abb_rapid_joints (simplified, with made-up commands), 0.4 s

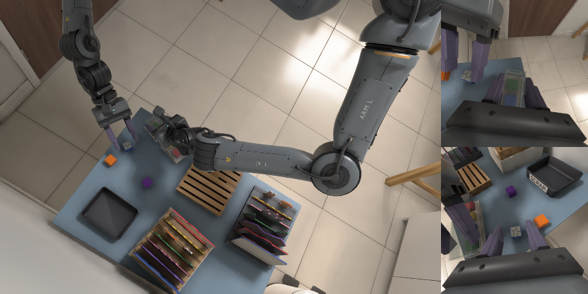R joints 26 42 -70 87 -24 0 -149, 421 -85 47, 25 70 -67, 94 -34 0, 48. L joints 43 27 -92 88 -34 -4 -150, 322 -53 55, -12 -67 -74, -99 17 0, 42. Torso joints 640. Base. Camera 610 190 947, -38 -5 -92, -60 77 21
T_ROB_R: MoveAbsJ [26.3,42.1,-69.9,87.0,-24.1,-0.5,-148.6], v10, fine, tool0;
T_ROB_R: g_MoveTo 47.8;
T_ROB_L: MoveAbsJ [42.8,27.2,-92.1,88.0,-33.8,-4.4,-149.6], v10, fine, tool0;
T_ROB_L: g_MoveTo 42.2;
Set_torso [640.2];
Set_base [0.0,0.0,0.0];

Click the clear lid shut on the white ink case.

T_ROB_R: MoveAbsJ [26.3,42.0,-70.0,86.9,-24.1,-0.5,-148.6], v10, fine, tool0;
T_ROB_L: MoveAbsJ [44.7,22.1,-92.0,79.3,-40.7,1.5,-145.4], v100, fine, tool0;
T_ROB_L: g_MoveTo 33.0;
Set_base [-0.1,0.0,0.0];
